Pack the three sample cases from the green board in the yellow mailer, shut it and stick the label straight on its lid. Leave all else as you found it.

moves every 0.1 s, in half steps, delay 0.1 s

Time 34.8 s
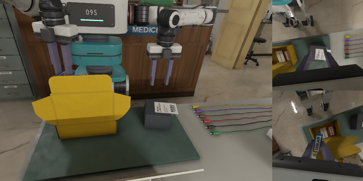C532 R442576383500600500597500476033e370497401 L532592409500600500598500518054e586526462

R502606501500460500500
R502602501498462499500e510550480
R500584500498470499500e508540486
R498560499500478500500e507530490
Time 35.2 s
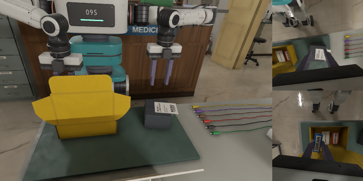C532 R442600383500600500600500506033e372510396 L532591409500600500598500518054e586525462

R500536500500486500500
R500516500
R500504500500498500500
hold
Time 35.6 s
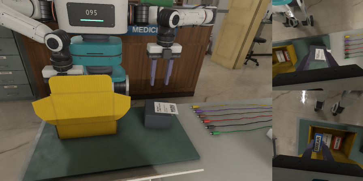C532 R442609383500600500598500518033e373514394 L532591409500600500598500518054e586526462

hold
R501522496
R503546492
R503558490
